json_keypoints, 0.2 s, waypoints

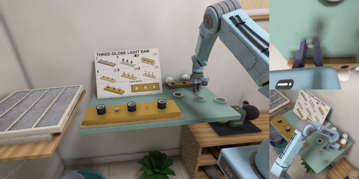R 57 -561 16, 1 0 -100, 98 22 1, 18. Camera 477 218 432, -4 -90 -43, -100 7 -6
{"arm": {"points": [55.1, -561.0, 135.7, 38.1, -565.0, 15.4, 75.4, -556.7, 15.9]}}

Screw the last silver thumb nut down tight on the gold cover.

{"arm": {"points": [60.5, -556.6, 162.7, 52.7, -559.6, 42.5, 71.6, -553.1, 42.8]}}
